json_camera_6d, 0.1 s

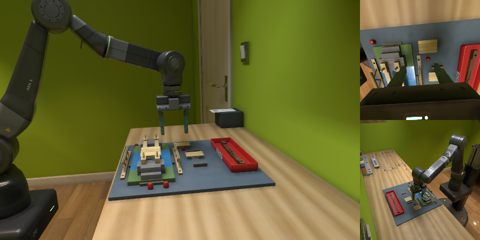R -19 35 881, 4 98 20, 99 -6 10, 69. Base. Camera 1148, -4 -98 -21
{"arm": {"position": [-0.019, 0.035, 0.881], "rotation": [-0.106, -0.197, 0.975, 0.993, -0.063, 0.095], "gripper": 0.069}, "base": [0.000, 0.000, 0.000]}

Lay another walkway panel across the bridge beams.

{"arm": {"position": [0.003, 0.044, 0.924], "rotation": [-0.107, -0.204, 0.973, 0.993, -0.064, 0.095], "gripper": 0.069}, "base": [0.000, 0.000, 0.000]}
